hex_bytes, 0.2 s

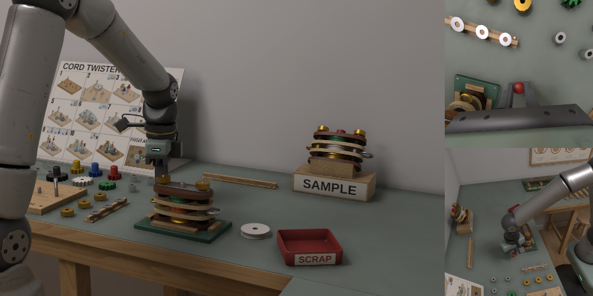R -130 400 1178, 0 100 0, 8 0 100, 21. Camera 435, 0 25 97, 100 -1 0

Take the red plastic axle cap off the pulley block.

8067FE8EB80D8028D4FFF
